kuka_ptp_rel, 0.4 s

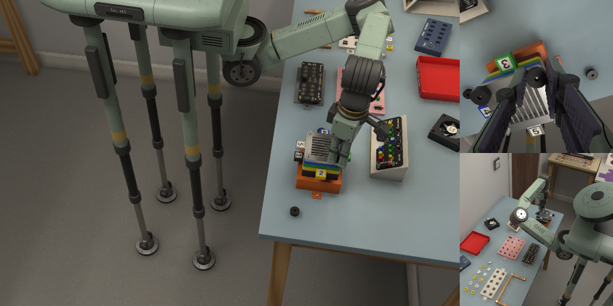R joints -15 117 69 103 59 102 -79, 527 -302 134, 0 0 -100, -31 -95 0, 22. Torso joints 548. Base. Camera 443 -1081 1025, -15 63 -77, 98 22 0

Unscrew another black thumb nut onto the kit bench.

PTP_REL {A1 -0.06, A2 -0.28, A3 -0.19, A4 -0.06, A5 0.17, A6 0.21, A7 -51.43}
GRIP(16.3)
